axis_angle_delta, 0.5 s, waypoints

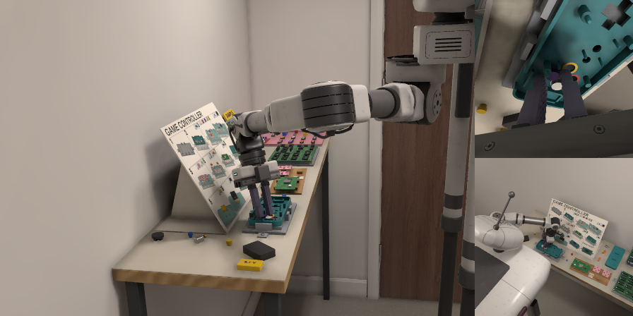R 595 104 35, -23 25 -94, -73 -69 0, 18. Base. Camera 328 1249 483, 27 -93 -25, -96 -26 -6

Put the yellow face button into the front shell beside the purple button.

position: 1.5 3.7 4.1; rotation: -0.30 -0.22 -0.93 13.0; gripper: 2.9
base: 0.0 0.0 0.0
